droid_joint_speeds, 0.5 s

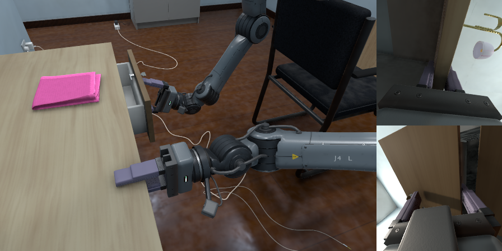R joints -16 1 -11 62 25 67 107, 403 -222 590, 91 -1 41, 41 0 -91, 94. L joints -10 32 -39 105 44 -2 -68, 505 233 719, 100 0 0, 0 0 100, 27. Torso joints 266. Base. Camera 482 505 1081, -25 -70 -67, -95 33 1

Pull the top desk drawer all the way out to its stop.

[-0.51, -0.02, 0.05, 0.25, 0.00, 0.28, 0.00, 0.00, 0.00, 0.00, 0.00, 0.00, 0.00, 0.00, 0.00, 1.00, 0.000, 0.000, 0.000, 0.000]
